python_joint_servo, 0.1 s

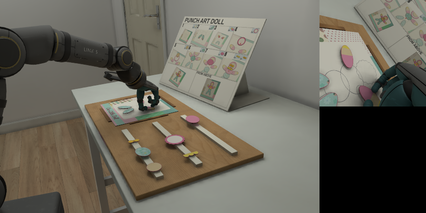R joints -43 18 -4 92 -7 33 13, 465 336 794, 0 1 -100, 85 52 1, 8, tips 15 24 90, 15 53 91, 5 37 56. Torso joints 298. Camera 334 -497 1129, 18 91 -36, 97 -22 -7
arm.servo_j([-0.751, 0.322, -0.065, 1.602, -0.121, 0.573, 0.229])
arm.gripper.move(0.008)
arm.move_thumb(0.015, 0.024, 0.090)
arm.move_index(0.015, 0.053, 0.091)
arm.move_middle(0.005, 0.037, 0.056)
torso.move(0.298)

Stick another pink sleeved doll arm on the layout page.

arm.servo_j([-0.751, 0.324, -0.066, 1.604, -0.122, 0.572, 0.230])
arm.gripper.move(0.012)
arm.move_thumb(0.014, 0.021, 0.090)
arm.move_index(0.014, 0.056, 0.091)
